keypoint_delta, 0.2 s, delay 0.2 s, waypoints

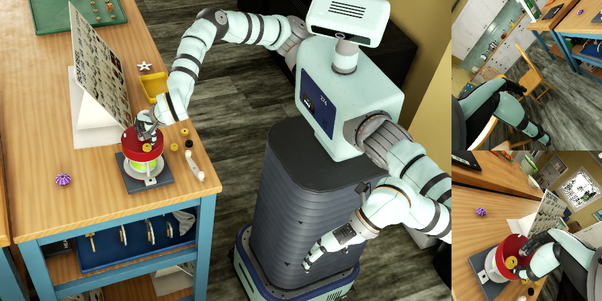R -138 998 973, 0 100 0, -65 0 76, 31, tips 12 18 104, 20 61 105, 5 62 105. L 288 940 582, 0 100 0, 91 0 40, 81, tips 13 10 103, 18 -89 104, 3 -90 105. Base. Camera 1188, 6 73 68, 100 -8 0

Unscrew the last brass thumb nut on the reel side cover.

R500510500497500504503500496t500500500i500500500 L500500500 B500500500
